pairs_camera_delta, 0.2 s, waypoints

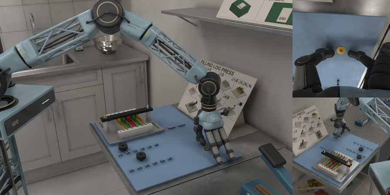R 254 207 1246, 4 93 37, 42 33 -85, 36, tips 0 -31 158, 30 122 159, 0 29 160, -30 122 159. Camera 1489, -4 -93 -37

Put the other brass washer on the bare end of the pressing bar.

position x=+0 y=+6 z=+2 rotation rx=-0.3 ry=+0.2 rz=-0.5 grip=-1 thumb thumb_x=+0 thumb_y=+0 thumb_z=+0 index index_x=+0 index_y=+4 index_z=-4 middle middle_x=+0 middle_y=+0 middle_z=+0 ring ring_x=+0 ring_y=+2 ring_z=-1
